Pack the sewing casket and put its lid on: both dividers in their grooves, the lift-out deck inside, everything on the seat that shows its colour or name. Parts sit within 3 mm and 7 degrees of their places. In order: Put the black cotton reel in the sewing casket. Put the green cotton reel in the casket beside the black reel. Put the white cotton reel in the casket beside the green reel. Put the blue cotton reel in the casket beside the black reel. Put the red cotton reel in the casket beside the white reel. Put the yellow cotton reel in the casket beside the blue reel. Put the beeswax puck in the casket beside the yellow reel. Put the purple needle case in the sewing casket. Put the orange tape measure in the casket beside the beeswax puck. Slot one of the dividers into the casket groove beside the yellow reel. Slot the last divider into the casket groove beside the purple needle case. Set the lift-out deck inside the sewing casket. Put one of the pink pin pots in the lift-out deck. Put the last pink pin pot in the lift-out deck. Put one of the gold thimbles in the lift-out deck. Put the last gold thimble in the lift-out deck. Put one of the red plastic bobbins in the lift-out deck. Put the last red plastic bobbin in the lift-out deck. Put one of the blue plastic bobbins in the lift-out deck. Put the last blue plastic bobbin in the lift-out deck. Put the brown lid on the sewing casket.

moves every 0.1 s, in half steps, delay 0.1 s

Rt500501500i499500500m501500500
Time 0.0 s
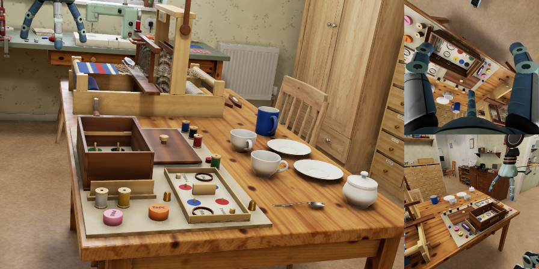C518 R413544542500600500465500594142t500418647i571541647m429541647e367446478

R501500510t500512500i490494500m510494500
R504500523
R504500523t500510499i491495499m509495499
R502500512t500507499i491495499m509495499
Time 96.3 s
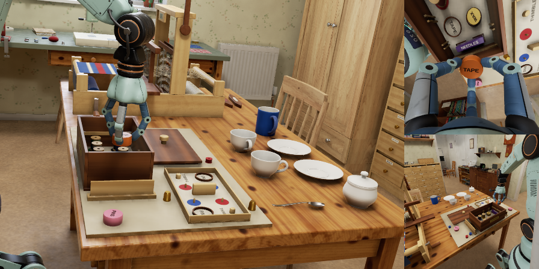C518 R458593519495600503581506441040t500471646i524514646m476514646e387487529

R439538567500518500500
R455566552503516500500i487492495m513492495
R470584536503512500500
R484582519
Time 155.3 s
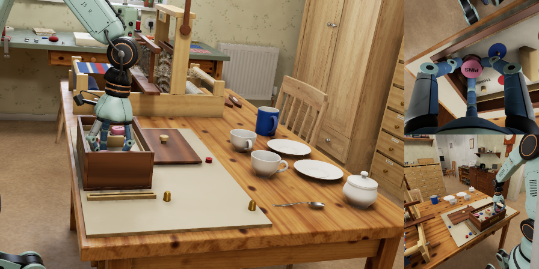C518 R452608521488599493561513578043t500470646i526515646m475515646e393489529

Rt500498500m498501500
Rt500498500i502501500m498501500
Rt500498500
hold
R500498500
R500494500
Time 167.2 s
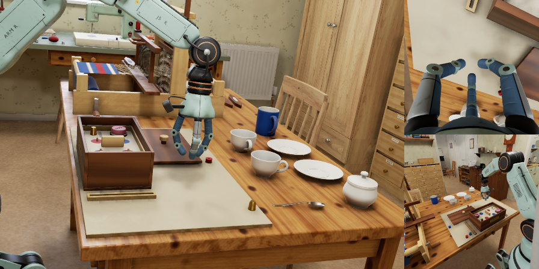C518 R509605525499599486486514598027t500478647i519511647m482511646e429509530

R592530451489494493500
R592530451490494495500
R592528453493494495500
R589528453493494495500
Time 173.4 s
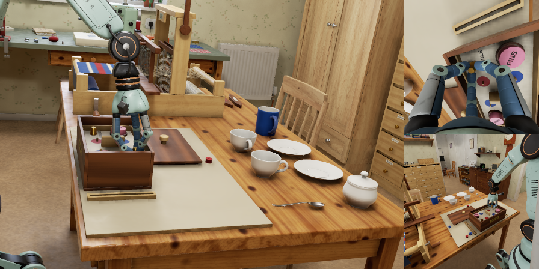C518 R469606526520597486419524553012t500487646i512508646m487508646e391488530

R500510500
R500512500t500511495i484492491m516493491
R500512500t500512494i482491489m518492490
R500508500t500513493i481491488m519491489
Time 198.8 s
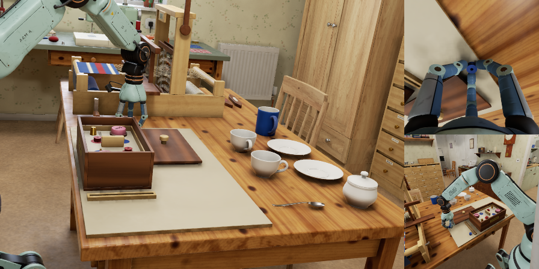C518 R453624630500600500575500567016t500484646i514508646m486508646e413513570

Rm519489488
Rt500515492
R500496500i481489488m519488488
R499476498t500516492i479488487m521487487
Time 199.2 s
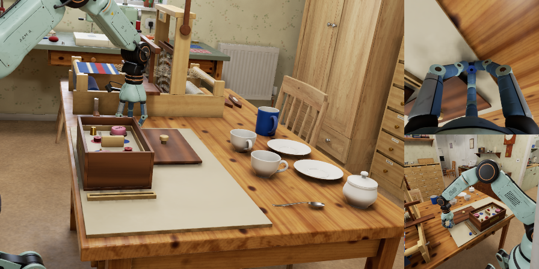C518 R453624630500600500575500567015t500485645i513507645m486508645e413513570

R500452494t500517491i479488486m521487486
R502426477m522487486
R504412455500504500500
R504420431500510500500
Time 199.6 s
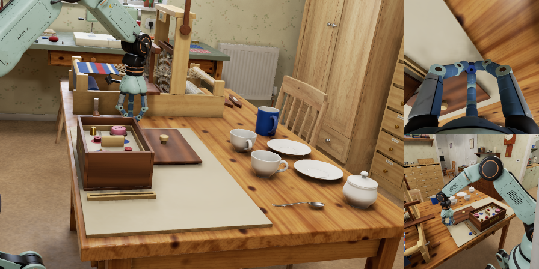C518 R453612627500600500575500566014t500485645i513507645m486508645e409506563

R506436411498514501500
R507456400498516501500
R507470394497516500500i480489487m520487487
R508482389497516500500
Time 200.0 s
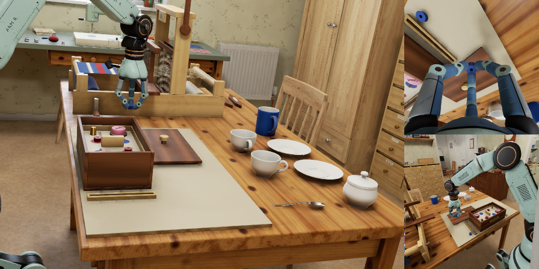C518 R454600608500600501581500558014t500485645i513507645m486508645e402496548

R508490389497518500500
R509494387498518501500
R508496389500516500500
R508500389497516500500
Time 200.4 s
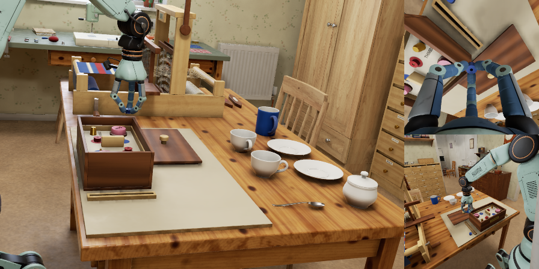C518 R456597583500600501588500547014t500485645i513508645m486508645e395490537

R509506393497516500500
R507518413497512500500
R504530434
R503532463497502500500
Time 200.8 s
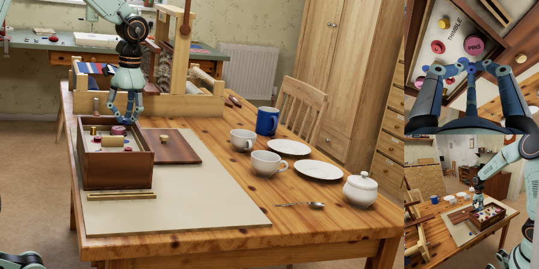C518 R457600562500600500592500538014t500485645i513508645m486508645e392489533

R503528485
R502518496
R500510500500500500500
hold
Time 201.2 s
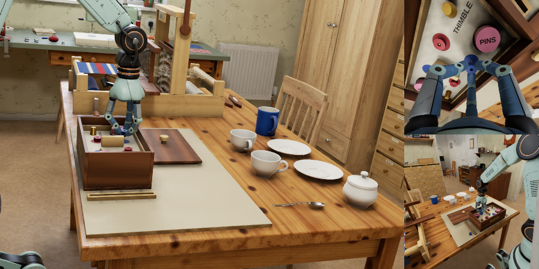C518 R457605559500600499593500538014t500485645i513508645m486508645e394489533

hold
hold
R499502498
R497506500501500502500
R498510501
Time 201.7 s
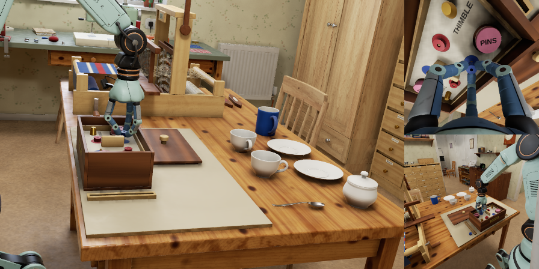C518 R457606559499600500593501538014t500485645i513508645m486508645e394489533

R500512500
R500510500
R500510500
R500510500
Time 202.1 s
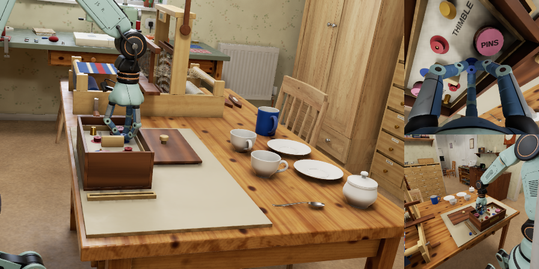C518 R457608559499600500593501538014t500485645i513508645m486508645e395490534

R500510500
R500508500
hold
hold
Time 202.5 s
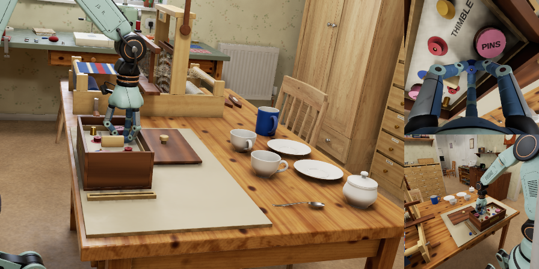C518 R457610559499600500593501538014t500485645i513508645m486508645e396490534

R500502500500502500500t500513494i485491491m516490491
R500502500500504500500t500504498i495497497m506496497
R500500500500506500500t500499500i501501500m499500500
R500502500502506499500t500497500i502502500m497501500
Rt500495500i504502500m496502500
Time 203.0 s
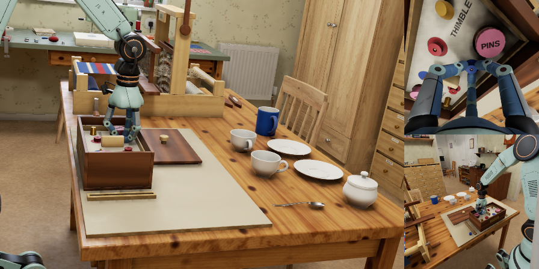C518 R457610559499600500594501535018t500483646i514508646m485508646e396490534

Rt500493500i507504500m494504500
Rt500492501i506503501m493505501
R500500500t500492501m493505501
Rt500493501
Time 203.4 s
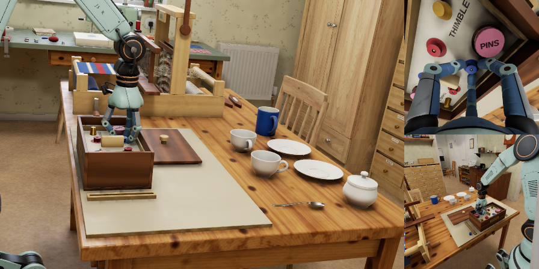C518 R457610559500600500594500534031t500476646i520511646m480512646e396490534

Rt500495501i502501501m496503501
Rt500501500i498499499m502499500
R500496500t500510497i489494495m512493496
R500488500t500519493i480488489m521487490
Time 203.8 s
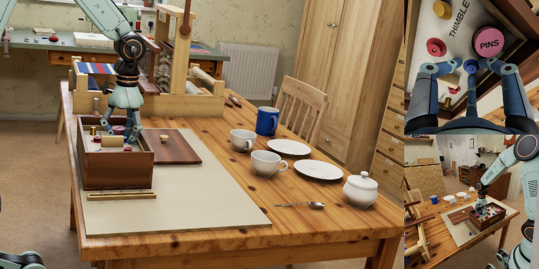C518 R457609559500600500594500534035t500472646i520511646m478513646e396490534

R500472500t500520492i479488487m523486487
R495458504t500494503i511506505m491505504
R480448517497496500500i516510508m485509507
R465446535497490500500t500489506i514509508m487508507
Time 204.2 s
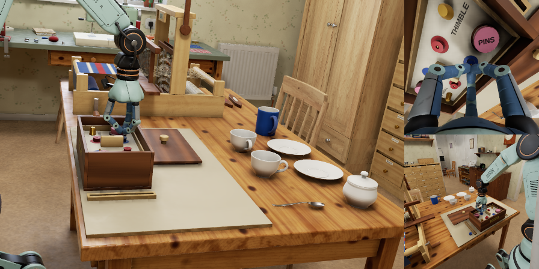C518 R456603560500600500594500534011t500484643i511506642m488506642e390488532

R447460555497482500500t500497502i505503502m496503502
R433478570498476501500
R424490578498470501500
R424502578497468500500
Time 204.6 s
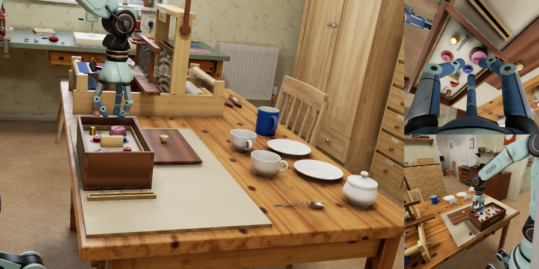C518 R444595572501600498588500548030t500477647i520511646m480512646e384486529

R427518575497470500500
R430534572498470501500
R440556562498472501500
R451576550498476501500
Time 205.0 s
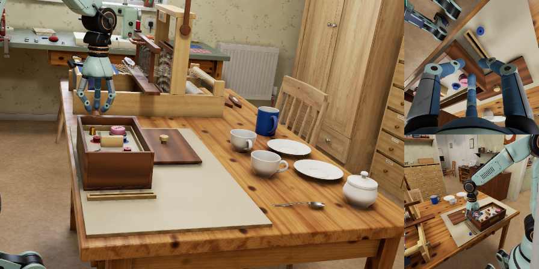C518 R429600588502600496575501566030t500477647i520511646m480512646e387488534

R469578532500486503500
R485568516501494502500
R494550505
R498532501
